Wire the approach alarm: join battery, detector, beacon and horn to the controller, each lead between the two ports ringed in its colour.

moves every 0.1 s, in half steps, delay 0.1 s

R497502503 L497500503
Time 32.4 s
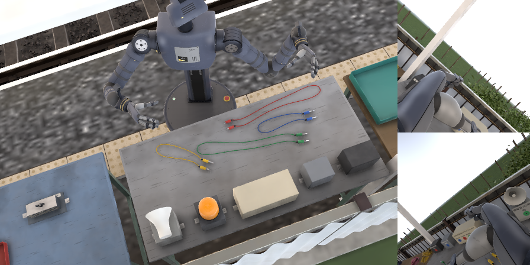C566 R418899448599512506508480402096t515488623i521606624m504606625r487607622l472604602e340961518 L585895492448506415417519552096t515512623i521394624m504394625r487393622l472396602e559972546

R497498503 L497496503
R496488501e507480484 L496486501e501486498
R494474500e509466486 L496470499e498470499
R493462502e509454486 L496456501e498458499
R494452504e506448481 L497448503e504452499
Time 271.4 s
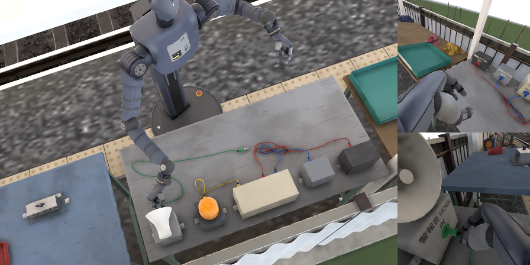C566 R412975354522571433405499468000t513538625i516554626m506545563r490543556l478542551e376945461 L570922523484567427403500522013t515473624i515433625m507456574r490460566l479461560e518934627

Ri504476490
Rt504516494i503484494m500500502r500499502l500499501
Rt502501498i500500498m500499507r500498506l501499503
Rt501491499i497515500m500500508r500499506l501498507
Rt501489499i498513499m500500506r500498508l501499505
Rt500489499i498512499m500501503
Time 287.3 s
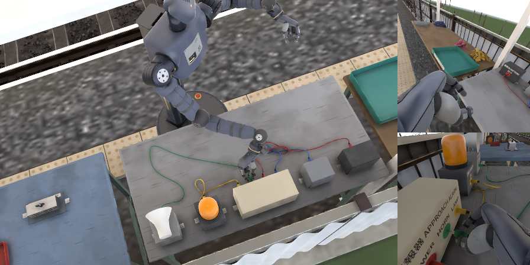C566 R524975390521576438405500469002t516534624i516559625m507544563r490543557l478542551e465943463 L584922552503567426400500496013t515473624i515433625m507456574r490460566l479461560e508934639

Rt503512496i502488496r499501499
R500502494t503513496i502486495m500501500
Rt503515495i502485494
Rt504516494i503483493
Rt504519493i504480492
R497502503t505523490i505477489
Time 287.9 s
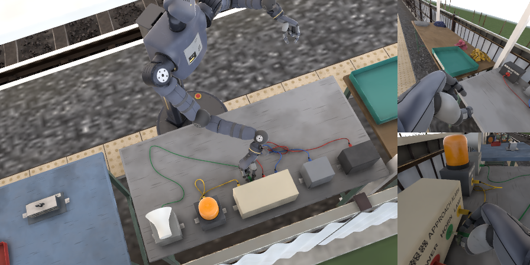C566 R524975388521576438405500469000t516536624i516557625m507545563r489543556l478542551e466942462 L584922552503567426400500496013t515473624i515433625m507456574r490460566l479461560e508934639

R493502508t503517494i501484493
R496508507t498509497i497492496m500499501r500499501l501500501
R499510504t498504499i500497499m500499502r500499502l501499502
R500510500t497502499i500500501m500499504r500498503l501499503
R501510496m500499504r500499504l501499503
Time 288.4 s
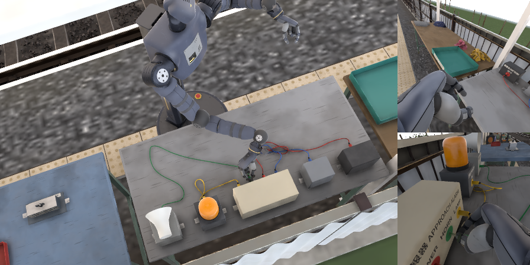C566 R524974388521575437405500469000t518540623i517552623m507545564r490543557l478541552e466943462 L584922552503567426400500496013t515473624i515433625m507456574r490460566l479461560e508934639

R500508494i500499499m499499504
R500508494i500498499l500499502
Rr500499501
R499508496t500502500m500500501
hold
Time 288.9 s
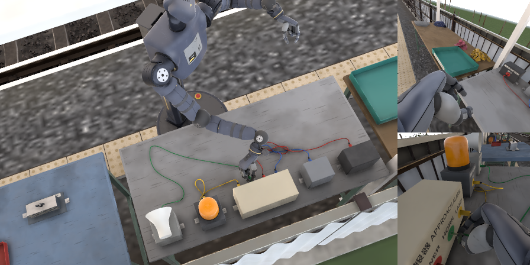C566 R524974387521575437405500469000t516540622i517553624m506543569r490541561l478540556e466942462 L584922553503567426400500496013t515473624i515433625m507456574r490460566l479461560e508934639

hold
R500504500i500498499
R499502504t500501500i500499500
R499502504t500499500i500501500
R498504506t500497500i500502500
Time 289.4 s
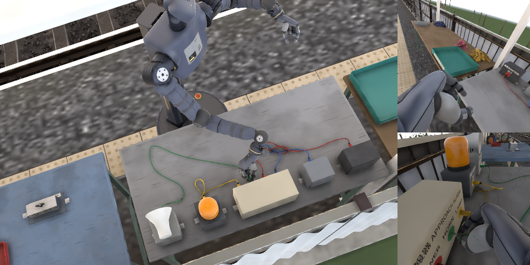C566 R524974387521575438405500469000t516540623i517554624m506543570r490541561l478539556e466942461 L584922552503567426400500496013t515473624i515433625m507456574r490460566l479461560e508934639

R495506515t500496500i500504500
R494508525t500495500i499505500
R494510532t499491501i499509501m500500502r500500502l500500502
R492508531t498490501i498510501
R491508527t498494501i498509501m500500502r500500502l501500502
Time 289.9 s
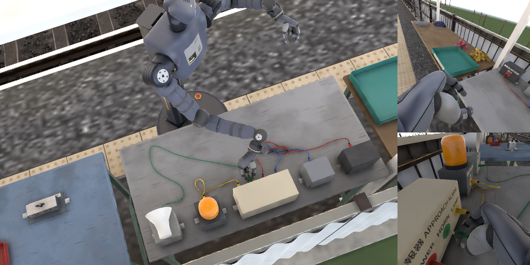C566 R523975391521575438405500469003t516534623i516559624m506543570r490541562l478539556e465944464 L584922552503567426400500496013t515473624i515433625m507456574r490460566l479461560e508934639

R493506521t499498501i499504501m500500502r500500502l501500502
R498504514i500499500m500500502r500500502
Rm500500502r500500502
hold
hold
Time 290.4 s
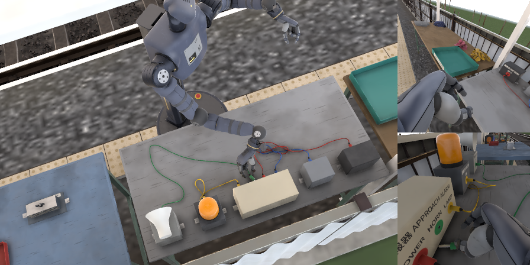C566 R522976395521576438405500469011t515528624i515566625m506543573r490541565l479539559e463946466 L584922552503567426400500496013t515473624i515433625m507456574r490460566l479461560e508934639

hold
R502500501498494499500t500499500i500501500
R508502501496486499500
R508504501496478499500
R506508500494472498500
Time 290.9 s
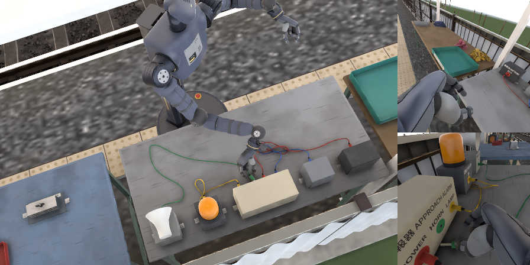C566 R523977394524575438407500464012t515528625i515566625m506543574r490541566l479539559e462946466 L584922552503567426400500496013t515473624i515433625m507456574r490460566l479461560e508934639

R504514499494470498500e456514479
R504518501494470498500
R504524501496480499500
R503528503498490499500
R501526503
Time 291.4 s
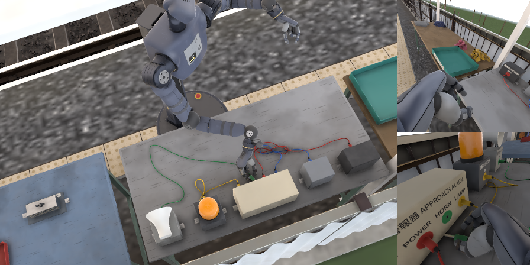C566 R526980394539572443418500443013t515527624i515566625m506543574r490541566l479539559e452951465 L584922552503567426400500496013t515473624i515433625m507456574r490460566l479461560e507934639

R499520504
R499512504
hold
hold
hold
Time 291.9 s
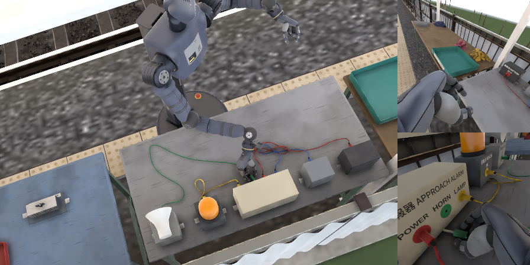C566 R526984394541571443419500442012t516528624i515566625m506543574r490541566l479539559e452951465 L584922552503567426400500496013t515473624i515433625m507456574r490460566l479461560e507934639

R499502504t499505500i500496500
hold
Rt499505500i500495500
R497502503t498505500i500495500
Rt498505500i500495500
Rt499505500i501495500
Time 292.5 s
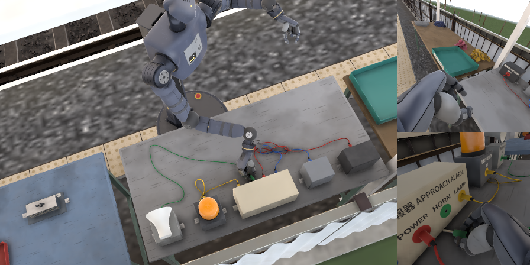C566 R526984394541571443419500442005t516532625i515562626m506543574r490541566l479539559e451951466 L584922552503567426400500496013t515473624i515433625m507456574r490460566l479461560e507934639

Rt499504499i501497499
Rt499509497i501492497m500500498r500500499l500500499
Rt500515494i502486494m500500497r500500497l501500497
R498500506t500517493i502485494
R492486518t500517494m500500497r500500497
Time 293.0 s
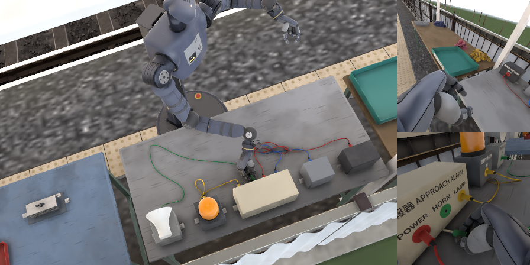C566 R526985394541571443419500442002t517534625i516559625m506544573r490541565l479539558e451951466 L584922552503567426400500496013t515473624i515433625m507456574r490460566l479461560e507934639

R486468536500502500500t500514495i502488496m500500497r500500497l501500498
R480450555500512500500t500509498i501492498m500500497l500500498
R476440560500524500500t500508498i501493498m500500497r500500497l500500498
R479452539502532501500t501510497i502491497m500500497l500500498
R486472510501536503500t501512496i502489496m500500497r500501497l500501498
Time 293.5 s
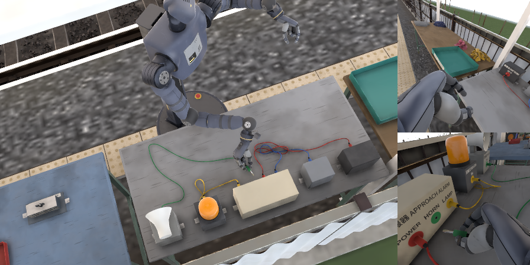C566 R521974405534572439413500452002t516534625i516559625m507544568r490540560l479539554e451953471 L584922552503567426400500496013t515473624i515433625m507456574r490460566l479461560e507934639

R498496480501530503500t501513496i502488496m500500497l500501498
R508514463500518500500t501512497i501489497m500500497r500501498
R508520463500508500500t501507498i501493498r500501498l500501499
R504516474t501508498i501492498m500501499
R502508488t501507498i501493498r500502499
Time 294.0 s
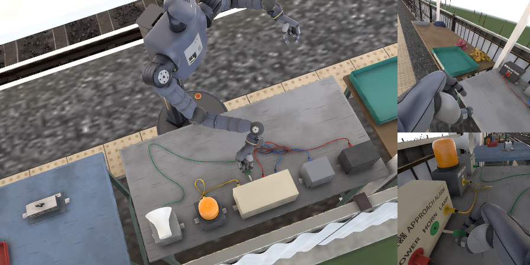C566 R521975398521573435405500469002t516535625i516559626m507544564r490542557l478541552e461948469 L584922552503567426400500496013t515473624i515433625m507456574r490460566l479461560e508934639

Rr500501500
R501498503500500500500
hold
hold
hold
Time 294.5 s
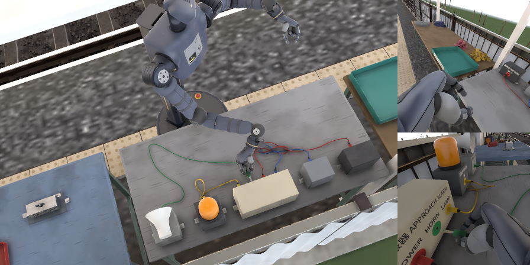C566 R521975397521573435405500469003t516535625i516560626m507545564r490543557l478541552e462947468 L584922552503567426400500496013t515473624i515433625m507456574r490460566l479461560e507934639

R500500500498502499500
R502500494496504499500
R503498490496504499500
R504498489498504499500
R504498489498504499500
R503500490
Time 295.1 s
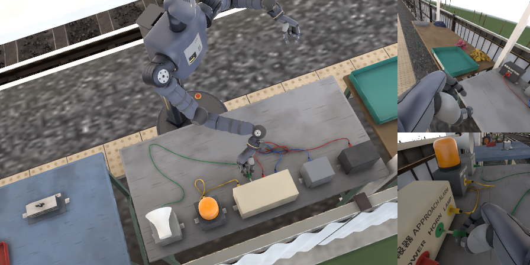C566 R522975394520572433404500472003t516535625i516560626m507545564r490543557l478541552e464945467 L584922552503567426400500496013t515473624i515433625m507456574r490460566l479461560e507934639

R502500494
R499500496
R501498498
hold
Rt502508498m500500501r500500501
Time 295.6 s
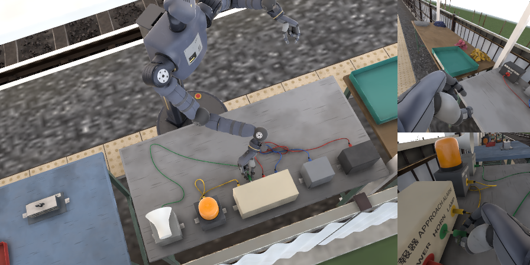C566 R523975392519571433404500473003t516535625i516560626m507545564r490543557l478541552e465944466 L584922552503567426400500496013t515473624i515433625m507456574r490460566l479461560e507934639

hold
Ri501492497
R499500502t502509497r499500500
R501500498m500500499r499500499
R502500492
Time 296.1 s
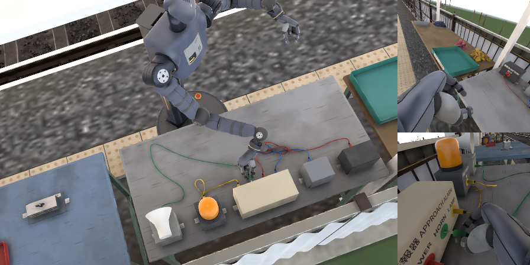C566 R523975392519571433404500472003t516535625i516559625m507545564r490543557l478541552e466944466 L584922552503567426400500496013t515473624i515433625m507456574r490460566l479461560e507934639

R504500489
R504500489
R502498486i501490497m500500499l500501499
Rt503510497i502488496
Rt503512496i502486495r500501499
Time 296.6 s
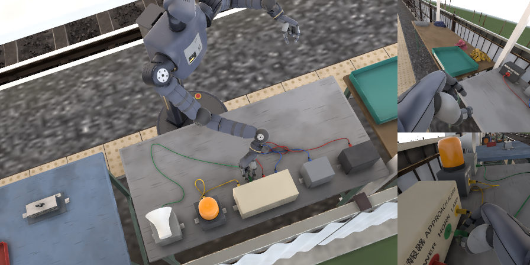C566 R524975389519571433404500473002t515535624i516560625m507545563r489543557l478541551e467942464 L584922553503567426400500496013t515473624i515433625m507456574r490460566l479461560e507934639

Rt504514495i502485495
R501502498t505516494i503484494
Rt505518494i503482494
Rt505520492i504479491
R497500503t505524490i505475489
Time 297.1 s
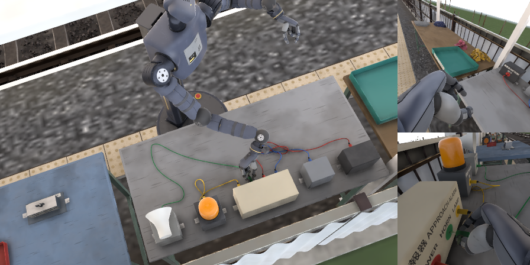C566 R524975389519571433404500473001t516536624i516559625m507545563r490543556l478542551e467942464 L584922552503567426400500496013t515473624i515433625m507456574r490460566l479461560e507934639

R496500507t505525490i505474488
hold
R499500502t503518493i503482493
R501500498t503511496i502489496
R499500496
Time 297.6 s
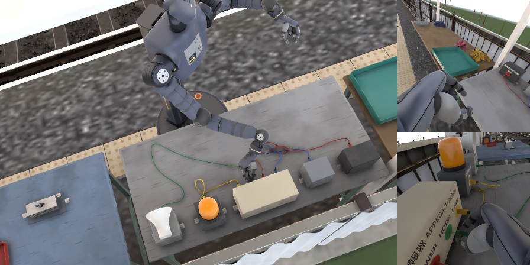C566 R524975389519571433404500472000t517536624i516558625m507545563r490543556l478542551e467942464 L584922552503567426400500496013t515473624i515433625m507456574r490460566l479461560e508934639

R501500492t503514495i502486495
R501500490t504517494i503483493
Rt504519493i503481492
Rt505522492i504478491
Rt506524490i505477489
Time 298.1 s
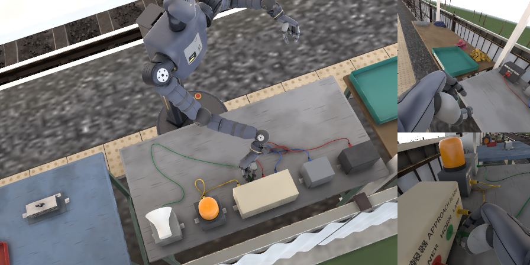C566 R524975388519572433404500473001t515536624i516558625m507545563r490543556l478542551e468942464 L584922553503567426400500496013t515473624i515433625m507456574r490460566l479461560e507934639

Rt506525490i505475489
hold
R496504505
R493506515
hold
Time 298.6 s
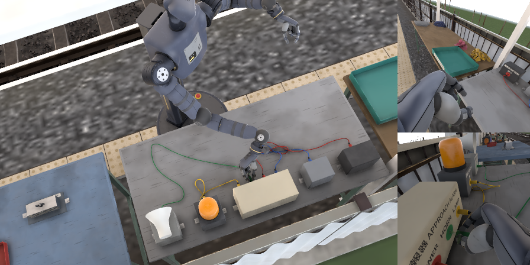C566 R524975389519571433404500472000t517537624i516558625m507545563r490543556l478542551e467942464 L584922553503567426400500496013t515473624i515433625m507456574r490460566l479461560e508934639

R496504505t503522490i504478490
R497502501t503525489i505476489
R499502497
R501502492i504476488
R502502488
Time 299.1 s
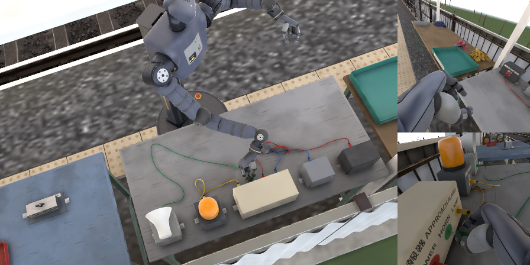C566 R524975389519571432404500472000t517537624i516558625m507545563r490543556l478542551e467942464 L584922552503567426400500496013t515473624i515433625m507456574r490460566l479461560e508934639

hold
hold
hold
hold
R495502503
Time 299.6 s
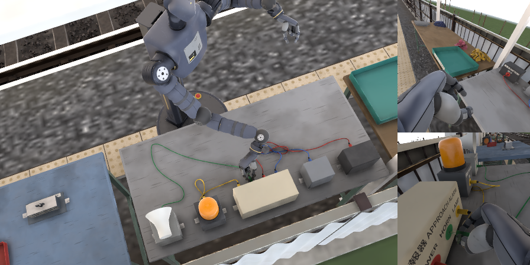C566 R524975389519571433404500472000t516537624i516558625m507545563r490543556l478542551e468941463 L584922553503567425400500496013t515473624i515433625m507456574r490460566l479461560e508934639

R489498513e487508496
Rt504521492i504479491
R497500501t503513496i502486495
R501498496t504516495i503484494
R501494496t504519493i503482493
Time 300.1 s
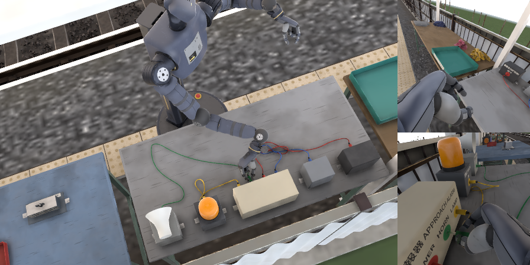C566 R523975389519572433404500472000t516536624i516558625m507545563r490543556l478542551e466943463 L584922551503567426400500496013t515473624i515433625m507456574r490460566l479461560e509934639

R502494492t506522491i504480491
R504498487t506524490i504478490
Rt500519491
Rt499513494i500487494
Rt498508497i499493497m500500502r500499501l501499501
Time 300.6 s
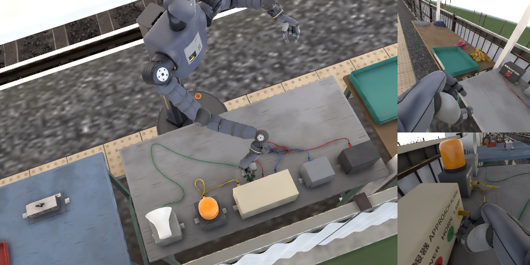C566 R524974388519571432404500473000t519542622i519552623m507545563r490543556l478542551e467941462 L584922553503567425400500496013t515473624i515433625m507456574r490460566l479461560e508934639

Rt497501500i498500500m499499511r500497509l501497508
Rt498501500i499500500m500499507r500498506l501498505
R499504504t498499500i499503500
R498500508t499493501i499508501m500500502r500500502l500500502
Rt498489502i498511502
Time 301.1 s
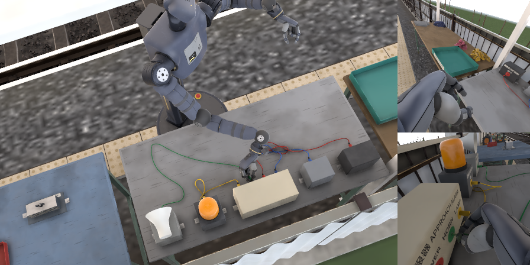C566 R524974387519571432404500473000t517540623i517554624m507544570r490541562l478540556e467941462 L584922552503567426400500496013t515473624i515433625m507456574r490460566l479461560e508934639

R498500512t498488502i499510502
R496502520t498490501m500500502r500500502l501500502
R493504527t499496500m500500502
R492508531t500499500
R491510533t500501500
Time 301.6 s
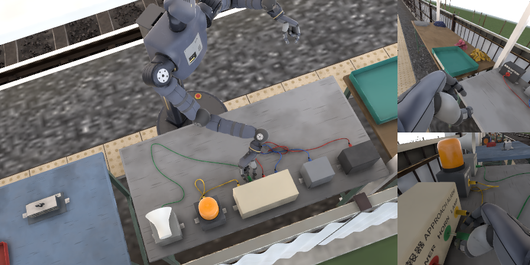C566 R523974390519571433404500473012t515527625i515565626m506544573r490541565l479539559e466943464 L584922552503567426400500496013t515473624i515433625m507456574r490460566l479461560e508934639

R490510530
R494506525e491502489
hold
R496500505
hold
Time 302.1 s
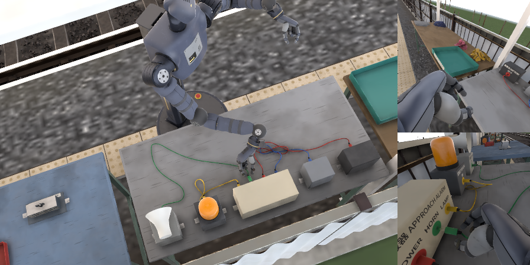C566 R522977396519571433404500472012t515528625i515565626m506544574r490541566l479539560e463946466 L584922552503567426400500496013t515473624i515433625m507456574r490460566l479461560e507934639

hold
R500500500t500505500i500495500
R498502499t500506500i500494500
R498502499t500506500i500494500
R497502501499498502500t500506500i501494500
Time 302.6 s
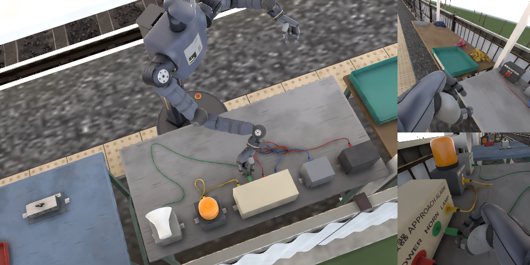C566 R521977396519571433404500473005t515532625i515561626m506544574r490541566l479539560e463946466 L584922552503567426400500496013t515473624i515433625m507456574r490460566l479461560e508934639

R499500502t500506500i501494500
R499500502500500500500t500506500i501494500
Rt500506499i501493499
Rt501504498i501495498
Rt501510497i502488496m500500498r500500499l500500499
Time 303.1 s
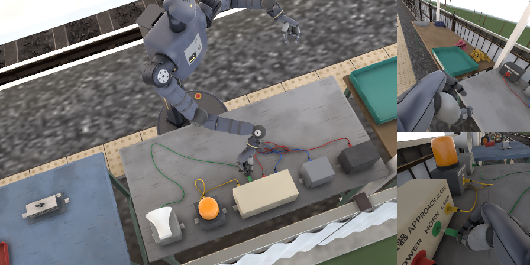C566 R521977396519571433404500472000t515538625i516556627m506544574r490541566l479539560e463946466 L584922552503567426400500496013t515473624i515433625m507456574r490460566l479461560e508934639

R499498502m500500497r500500498l500500498
R501494503i501490497m500500497r500500497l500500497
R504490501m500500497r500500497
R506494496l500501498
R506500487m500500498r500500498
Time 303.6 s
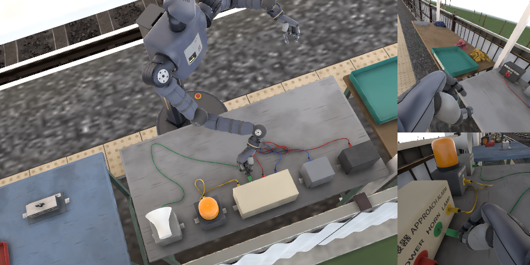C566 R522975396519571433404500472000t515542624i517552625m506544570r490541562l479539557e463946466 L584922552503567426400500496013t515473624i515433625m507456574r490460566l479461560e508934639

R506502483m500500498
R506504483m500500499
R506506487
R504506493t502508498i502491497
R502508494t502509497i502489496l501500499
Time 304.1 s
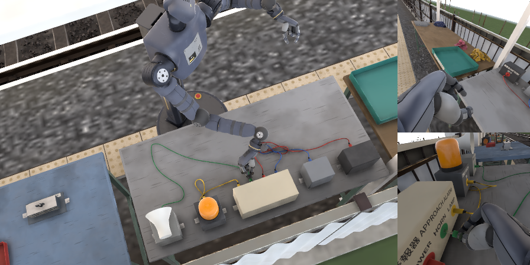C566 R523975392519571433404500472000t514542624i516553626m506544569r490541561l478540556e465943464 L584922552503567426400500496013t515473624i515433625m507456574r490460566l479461560e507934639

R502508492t502509497i502488496m500500499r500501499
R503508490t502510496i502486495
R503508490t502511495i502485494m500500498r500501498l500500499
R502510488t502512495i502484494
R502510488t502513495i503483493m500501498l500501498
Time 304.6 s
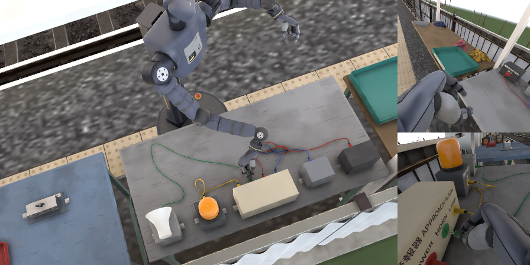C566 R524975391519571432404499472000t514543624i516553626m506544567r490542560l479540554e466942463 L584922553503567425400500496013t515473624i515433625m507456574r490460566l479461560e508934639

R504510489t503514495r500501498
R502510486t503516494i504481492m500501498
R502512486t503517493i504480491l500500499
R502512486t503518493i504479491m500500498r500500499l500500499
R502512486t504518492r500500499
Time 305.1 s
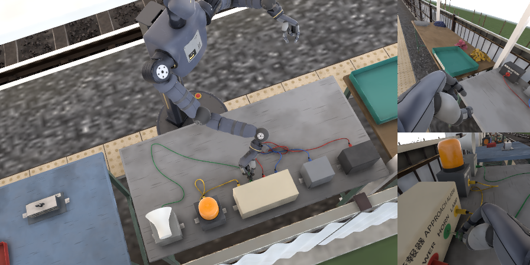C566 R524975390519571432404499472000t514543624i516552626m506545565r490543558l478541552e467941462 L584922553503566425400500496013t515473624i515433625m507456574r490460566l479461560e509934638

R503512484r500501499l500501499
R503514484t503514495i503483493
R503516484t503508497i502489496m500500501l501500500
R504514482t502505499i501492497m500499502r500499502l501499502
R504512482m500499504r500498503l501498503
